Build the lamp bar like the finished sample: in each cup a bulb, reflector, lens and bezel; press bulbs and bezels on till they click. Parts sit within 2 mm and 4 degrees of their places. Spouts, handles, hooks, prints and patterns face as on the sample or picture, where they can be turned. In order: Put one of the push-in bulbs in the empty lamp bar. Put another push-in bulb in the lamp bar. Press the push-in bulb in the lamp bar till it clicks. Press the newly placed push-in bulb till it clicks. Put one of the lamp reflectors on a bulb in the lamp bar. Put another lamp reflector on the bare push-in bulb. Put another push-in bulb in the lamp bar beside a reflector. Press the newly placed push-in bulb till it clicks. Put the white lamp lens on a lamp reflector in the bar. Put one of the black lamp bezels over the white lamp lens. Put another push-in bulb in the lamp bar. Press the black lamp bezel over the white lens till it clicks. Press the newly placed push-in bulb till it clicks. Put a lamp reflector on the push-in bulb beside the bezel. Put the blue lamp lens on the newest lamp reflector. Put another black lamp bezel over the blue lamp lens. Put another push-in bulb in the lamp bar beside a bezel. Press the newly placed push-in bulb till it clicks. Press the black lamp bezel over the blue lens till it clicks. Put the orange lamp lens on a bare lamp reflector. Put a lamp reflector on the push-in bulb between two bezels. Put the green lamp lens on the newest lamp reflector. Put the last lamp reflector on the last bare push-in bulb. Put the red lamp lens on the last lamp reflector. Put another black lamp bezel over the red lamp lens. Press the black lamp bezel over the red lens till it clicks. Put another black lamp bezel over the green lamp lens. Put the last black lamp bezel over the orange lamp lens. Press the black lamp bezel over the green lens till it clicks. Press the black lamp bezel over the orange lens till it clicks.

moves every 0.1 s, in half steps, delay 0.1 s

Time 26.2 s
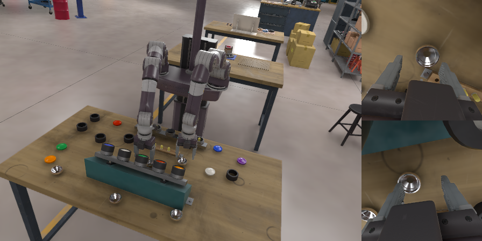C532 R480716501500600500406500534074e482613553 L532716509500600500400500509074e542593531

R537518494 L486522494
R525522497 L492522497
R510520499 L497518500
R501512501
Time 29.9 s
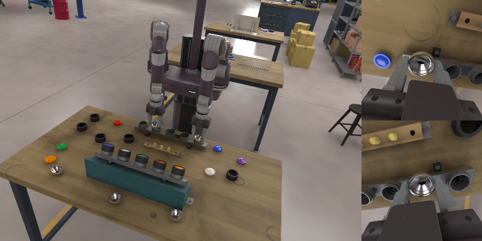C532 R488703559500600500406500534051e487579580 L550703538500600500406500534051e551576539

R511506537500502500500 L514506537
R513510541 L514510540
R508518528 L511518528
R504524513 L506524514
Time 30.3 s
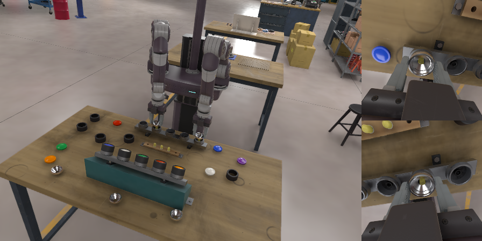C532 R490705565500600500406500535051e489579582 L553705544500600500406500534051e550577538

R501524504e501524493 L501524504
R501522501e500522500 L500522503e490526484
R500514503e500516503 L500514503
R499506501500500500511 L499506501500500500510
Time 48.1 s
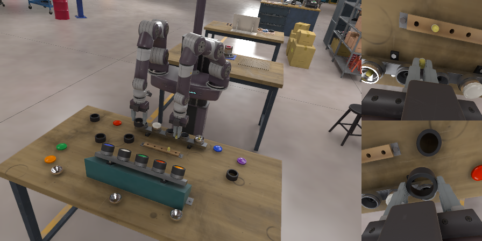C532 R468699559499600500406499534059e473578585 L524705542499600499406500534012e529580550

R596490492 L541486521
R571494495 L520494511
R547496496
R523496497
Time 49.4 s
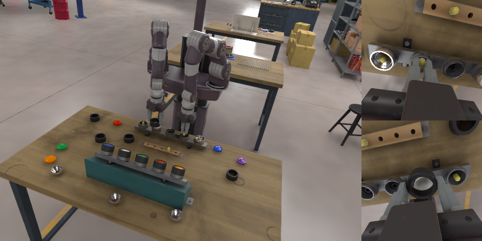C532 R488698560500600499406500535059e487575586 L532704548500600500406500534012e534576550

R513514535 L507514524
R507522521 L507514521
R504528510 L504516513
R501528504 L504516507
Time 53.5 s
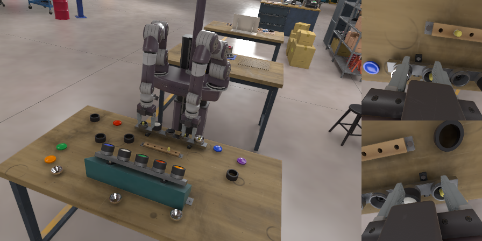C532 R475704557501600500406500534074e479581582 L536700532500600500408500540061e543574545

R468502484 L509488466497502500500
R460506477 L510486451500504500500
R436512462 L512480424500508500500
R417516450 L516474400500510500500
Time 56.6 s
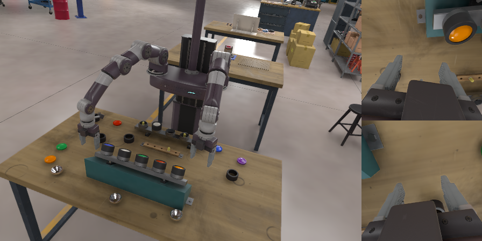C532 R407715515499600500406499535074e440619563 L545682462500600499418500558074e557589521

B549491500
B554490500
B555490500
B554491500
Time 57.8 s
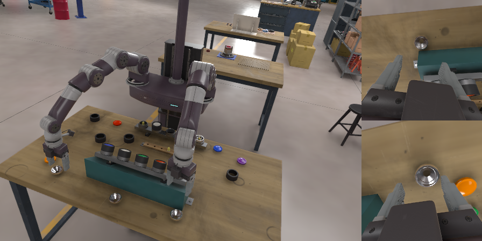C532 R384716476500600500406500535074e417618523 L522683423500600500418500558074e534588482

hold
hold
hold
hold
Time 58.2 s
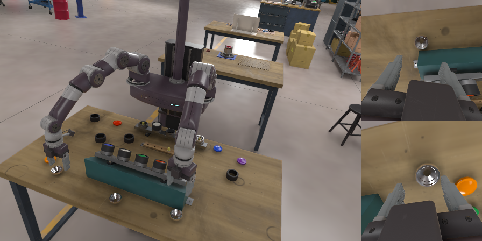C532 R384716476500600500406500535074e417619523 L522683423500600500418500558074e534589482

hold
R494502503
R486508500
R483516500e487524496 L500500500
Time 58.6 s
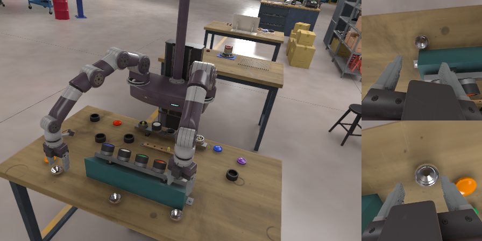C532 R383717476500600500406500535074e417619523 L522683423500600500418500558074e534589482

R484520501
R492520503
R497516503
hold
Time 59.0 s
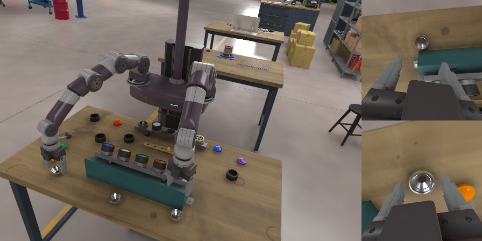C532 R380721476500600500406500535074e415624523 L522683423500600500418500558074e534589482

hold
R501498501
R501498501499500499460
R501498501499500499460
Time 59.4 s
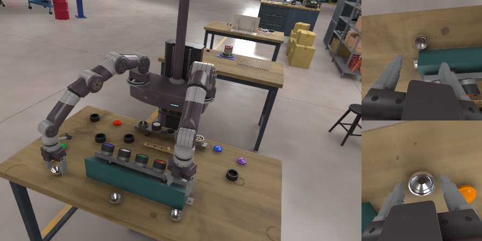C532 R380722476500600500406500535074e415626523 L522683423500600500418500558074e534589482

R501498501500500500460
R503498503500500500490
R503498503500500500490
R500498503500500500490
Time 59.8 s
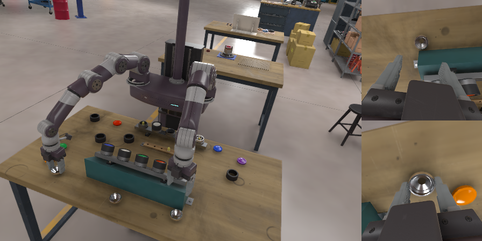C532 R380722476500600500406500535050e415626523 L522683423500600500418500558074e534589482

hold
hold
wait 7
R501484504
R501468504
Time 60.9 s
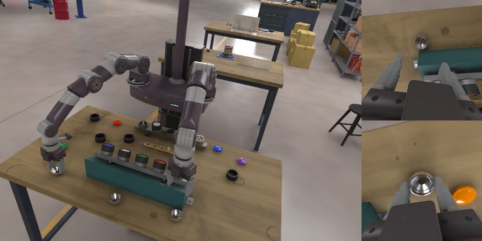C532 R380722476500600500406500535050e414626523 L522683423500600500418500558074e534589482

R503460503
R503462503
R501476501
hold
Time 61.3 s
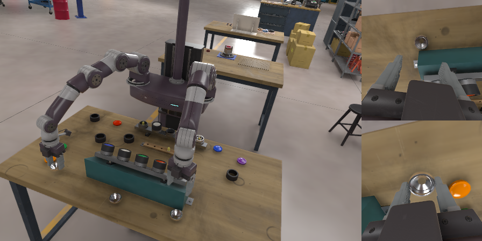C532 R380715476500600500406500535050e415619523 L522683423500600500418500558074e534589482

hold
hold
B499500500
B493501500
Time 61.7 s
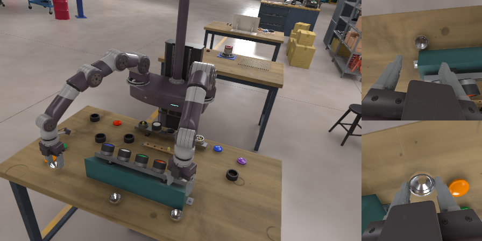C532 R380714476500600500406500535050e415619523 L522683423500600500418500558074e534589482

B480504500
R504494507499500501500 B466507500
B453510500
B445511500
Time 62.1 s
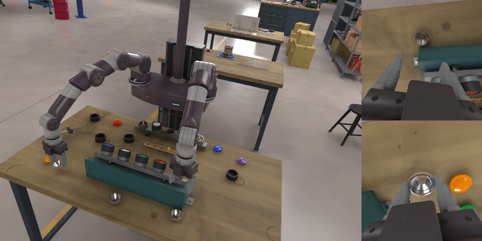C532 R383715481500600500406500535050e419618530 L525684428500600500418500558074e538588488

B440512500
B439512500
B441512499
B448510499
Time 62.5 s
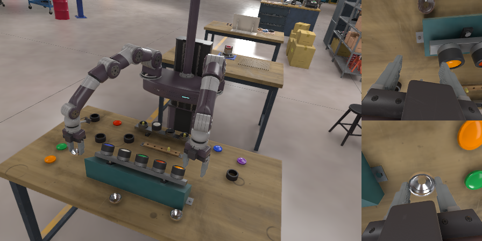C532 R397714504500600500406500535050e431618551 L539683451500600500418500558074e551589509

B458508500
B471506500
B485503500
hold
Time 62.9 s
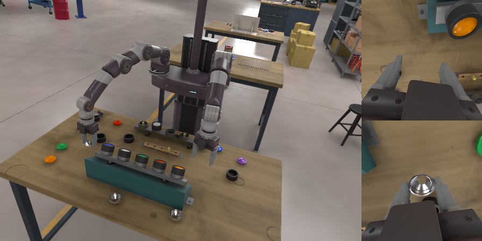C532 R407714520500600499406500535050e441619567 L548683467500600499418500558074e560590525

hold
hold
hold
hold
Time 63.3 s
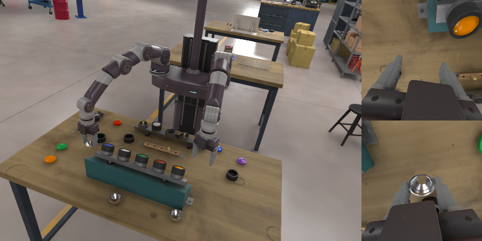C532 R406715520500600500406500535050e441619567 L548684466500600500418500558074e560590526

hold
hold
hold
hold
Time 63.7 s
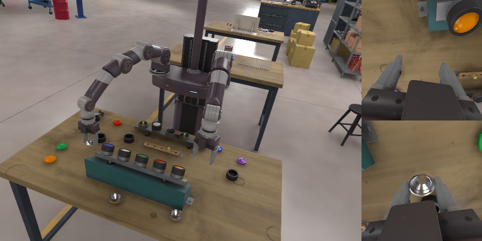C532 R407714521500600500406500535050e441618568 L549683467500600500418500558074e560589526

hold
R513494513 L507502516
R528490523 L514510531500502500500
R549486538 L525522554500506500500
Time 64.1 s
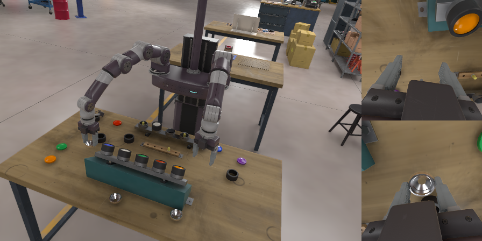C532 R407714521500600500406500535050e442617568 L549684468500600500418500558074e561588526

R571482557 L537530576500508500500
R585480568 L544536592500510500500
R592478572 L546540598500510500500
R593480574 L545542599500510500500
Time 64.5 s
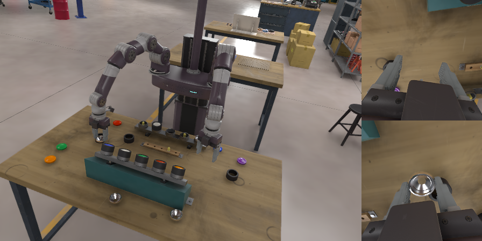C532 R420711531499600499406500535050e447602571 L555690482500600499421500562074e563581530

R592480572 L545542599501510499500
R592480572 L545542599501510499500
R592480572 L546542598500508500500
R592480572 L545540596500508500500
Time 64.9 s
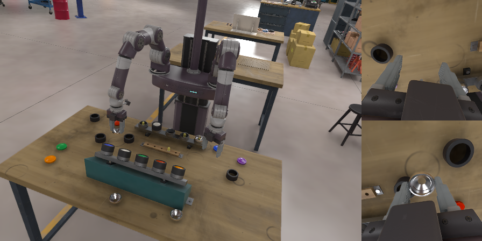C532 R439707546499600499406500535050e457589577 L564699503500600500426500567074e568578533

R592480572 L545540599501510499500
R589484570 L546542601501510499500
R580488564 L545542599500510500500
R558492547 L541538592500510500500
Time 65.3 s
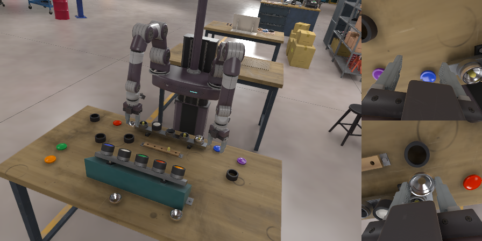C532 R458704560499600499406500534050e467580582 L574708523500600500431500572074e574581533

R537496528501500499500 L538534584501508499500
R517500514 L528526562501506499500
R506500506 L517516542
L507506521
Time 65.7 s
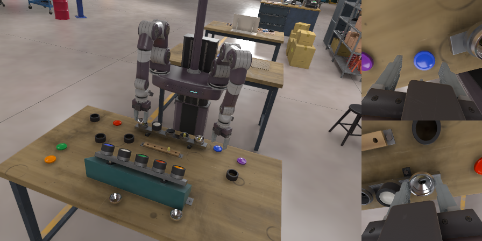C532 R467703567500600500406500534050e472578584 L581715540499600500435500576074e582588531

L503500508
Le497502486
hold
hold
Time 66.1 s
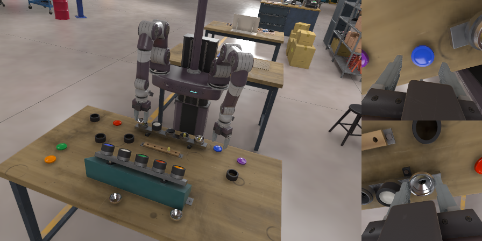C532 R467703567500600500406500534050e472578584 L582716543500600500436500577074e584590531

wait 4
R499498501
hold
hold
hold
R503502514 L497506503
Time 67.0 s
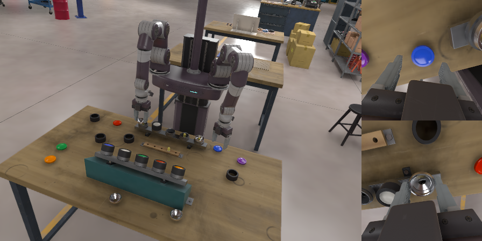C532 R467703567500600500406500534050e472578584 L582716542500600500436500577074e584590530

R508504525 L496514501499502499500
R511508534 L496518501
R511512537 L497518503
R507520527 L497518503
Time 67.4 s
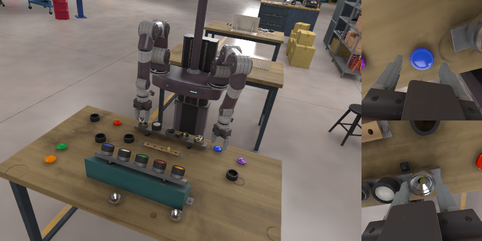C532 R469704572500600500406500534050e473578585 L582719542500600500436500577074e583592529

R503524511 L499518501
R501524504 L499516501
R500520503500500500500e500522494 L499512501
R499514501e500514500 L499506501e501510490
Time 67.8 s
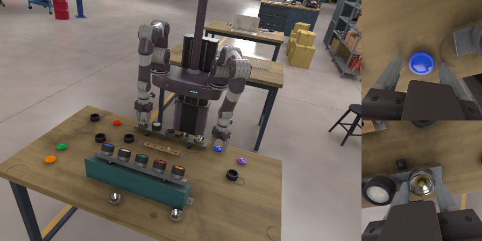C532 R470709574500600500406500534050e473582584 L581723542500600500436500577074e582597528

R499506501e501508501
R497504500e501506499
Re500504497
hold
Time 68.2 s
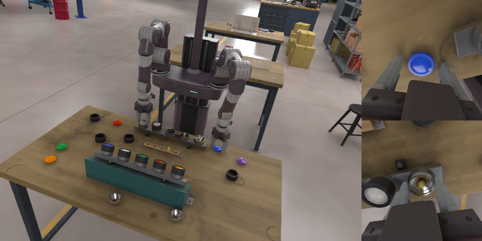C532 R470710574500600500406500534050e473584585 L581724542500600500436500577074e582598526

R497504500499500501511 L500498500500500500460
L499498501500500500460
L499498501500500500460
Re500500494 L500498503500500500460
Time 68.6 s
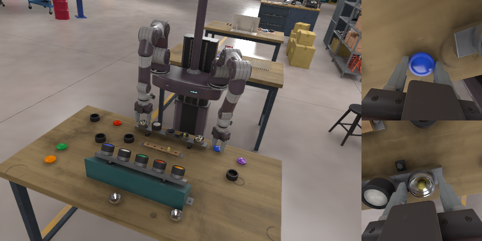C532 R469711574500600500406500534061e473584585 L581724542500600500436500577050e582598526

L501498501500498500490
L500498503500498500490
Re501500499 L500498503500500500490
hold
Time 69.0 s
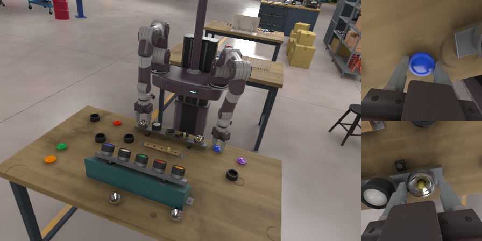C532 R469711574500600500406500534061e472584584 L581723542500600500436500577050e582598526

hold
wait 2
R500490503 L500484500
R500480503e507484518 L499470501
R500464503e510472535 L500462503
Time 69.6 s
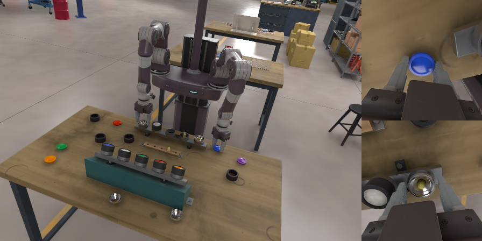C532 R469710574500600500406500534061e473584584 L581722542500600500436500577050e582597527

R500454503 L500466506
R500458503 L500478503
R500472503 L500492500
R500486500
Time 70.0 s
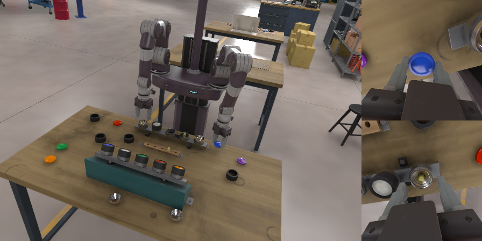C532 R469702574500600499406500534061e475577591 L581716543500600500436500577050e582590529

hold
R499500501499500499500
R500500503
hold
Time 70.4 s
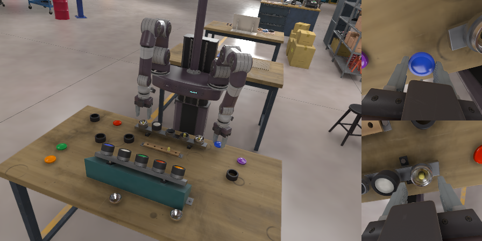C532 R469701574500600499406500534061e475576592 L581716542500600500436500577050e582590529

hold
hold
Re501500501 Le500502492
hold
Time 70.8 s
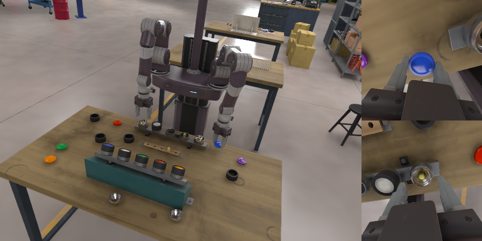C532 R469701574500600499406501534061e475576592 L581716542500600500436500577050e582590529

hold
R487502496500500500521 L492488503
R470506487 L479472507497498500500
R445512473 L456454513499494501500
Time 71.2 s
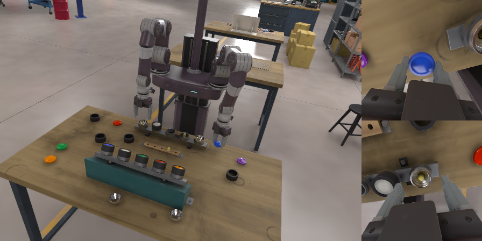C532 R468701573500600499406501534082e474576592 L580715542500600500436500577050e581589529

R422518462 L436440518500492500500
R405522453 L415440522501490501500
R401524449 L401448525501488501500
R398524446 L394464527500486503500
